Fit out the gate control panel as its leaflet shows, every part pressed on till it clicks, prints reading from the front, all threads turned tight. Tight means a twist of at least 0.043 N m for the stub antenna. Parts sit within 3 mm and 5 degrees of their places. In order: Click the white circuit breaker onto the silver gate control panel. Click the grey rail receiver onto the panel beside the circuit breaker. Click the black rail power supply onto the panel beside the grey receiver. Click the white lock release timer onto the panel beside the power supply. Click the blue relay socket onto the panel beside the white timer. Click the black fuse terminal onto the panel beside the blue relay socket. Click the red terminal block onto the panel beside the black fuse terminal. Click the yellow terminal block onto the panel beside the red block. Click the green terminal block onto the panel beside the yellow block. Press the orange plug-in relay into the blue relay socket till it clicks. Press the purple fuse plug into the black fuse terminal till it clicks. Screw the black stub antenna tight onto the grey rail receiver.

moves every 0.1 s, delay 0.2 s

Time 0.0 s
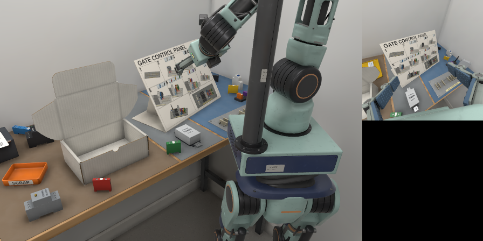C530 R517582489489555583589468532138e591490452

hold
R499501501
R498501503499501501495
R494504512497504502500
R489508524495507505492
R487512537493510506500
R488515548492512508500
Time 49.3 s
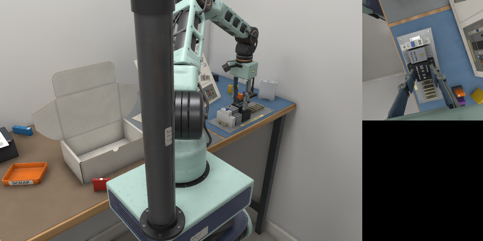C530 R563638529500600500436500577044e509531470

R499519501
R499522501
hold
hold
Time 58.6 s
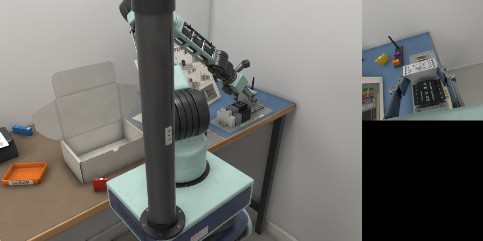C530 R571637536553572545565501424074e474534467

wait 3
R499500498500501499500
R498501497501502498500
R498503498
R499506499
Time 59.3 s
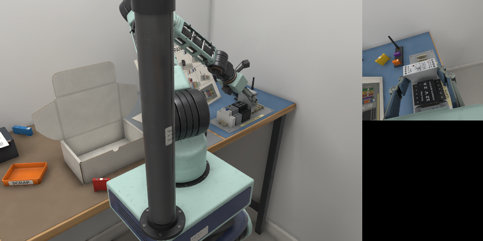C530 R571637535554571545564500423074e471536468

R500508499
R500508500
R500507500
R500509499
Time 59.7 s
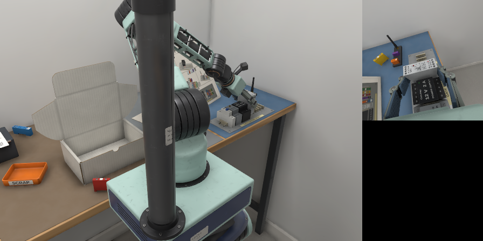C530 R571639535555570545563501423074e468541469

R500510500
R500512500
R501512501
R501515501
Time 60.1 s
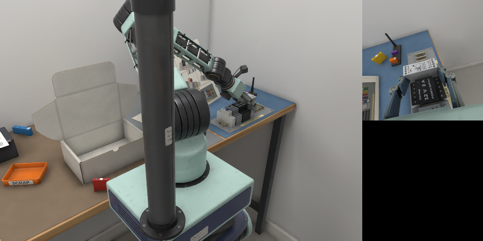C530 R571641535555570545563501423074e468543470

R501518502
R502520502
R501517502
R501516502
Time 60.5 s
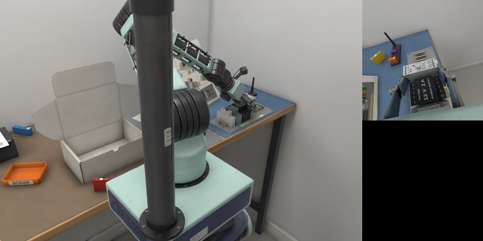C530 R571643535556569546563500423074e467546471

R501511501
R500506500
R500503500
R500500500
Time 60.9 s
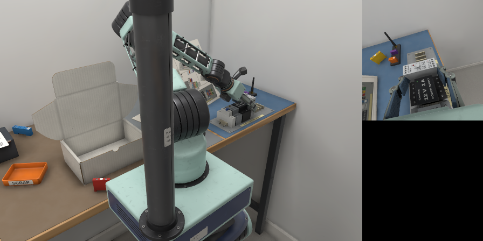C530 R571643535556569546563500423074e467545471

hold
hold
R500499500
hold
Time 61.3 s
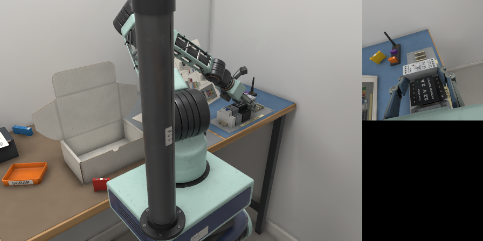C530 R571643535555570545563500423074e468544471

hold
hold
hold
R499499500500500500516
hold
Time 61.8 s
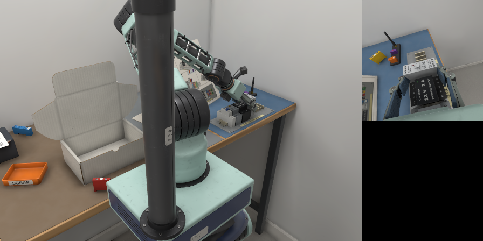C530 R571643535555570545563500423074e468543470

hold
hold
R501500499
R500499499
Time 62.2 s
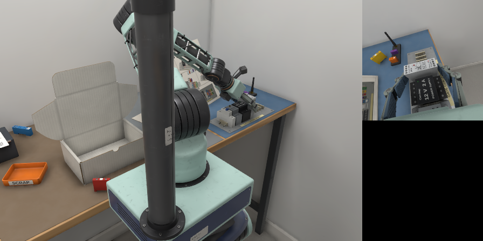C530 R571642535555570545563500423090e468543470

R500495499
R499488499
R496478497500499501500
R492468494500498503500
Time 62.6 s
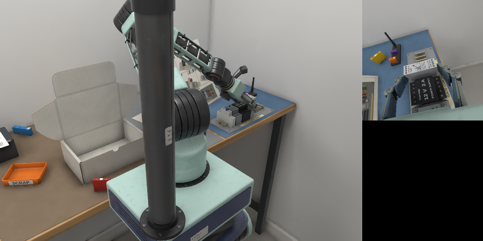C530 R571641535555570545563500423090e469540469

R485461489501492508500e522445468
R477458484501483517500e536437457
R468459480501474525500e550439452
R463462477502469529500e555455459
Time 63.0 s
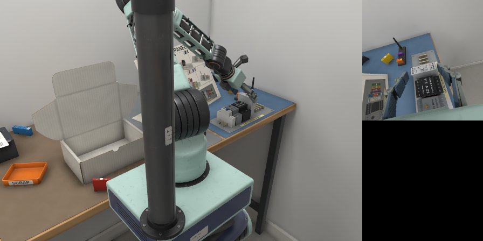C530 R565627531544574550570506429090e478518456

R456462475502468529493e545471469
R450463476501470525500
R444463479500473518482
R439464483500476512500
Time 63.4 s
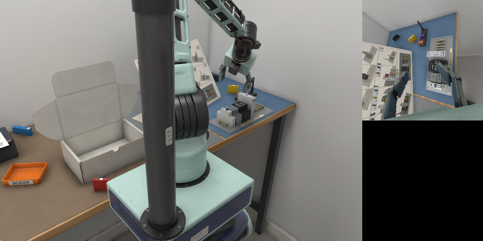C530 R549610522489579560585539464086e496503441

R435464485501479507483
R434464485501480505500
R434464485501480505482
R434465485502480505500
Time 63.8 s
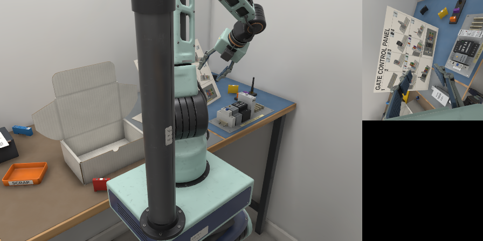C530 R523594514459575552585552493061e497495424

R432468487502480503486
R432472488502480501500
R430480492503480497496
R430491496505480493500
